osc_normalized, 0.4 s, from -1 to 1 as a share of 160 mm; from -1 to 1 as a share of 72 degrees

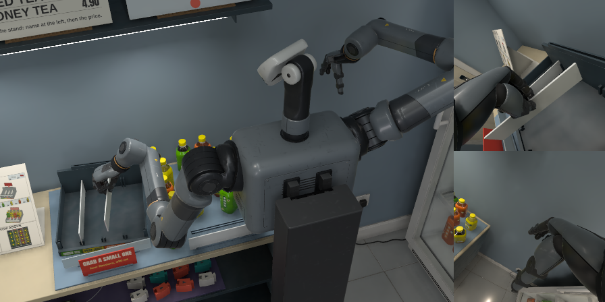R 441 -299 497, 0 0 -100, 100 -1 0, 96, tips 17 -13 122, 29 106 123, 6 107 125, -18 107 121. L 528 478 160, 2 5 -100, -27 -96 -5, 0, tips 17 -40 123, 24 -55 124, 6 -53 125, -13 -42 57. Camera -858 415 1476, 73 -19 -66, -28 -96 -3

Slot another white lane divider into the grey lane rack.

[0.000, 0.000, 0.000, 0.000, 0.000, 0.000, -1.00, 0.000, 0.000, 0.000, 0.000, 0.000, 0.000, 0.000, 0.000, 0.000, 0.000, 0.000, 0.000, 0.088, 0.172, -0.097, -0.005, 0.001, 0.071, 1.00, 0.000, 0.000, 0.000, 0.000, 0.000, 0.000, 0.000, 0.000, 0.000, 0.000, 0.000, 0.000]
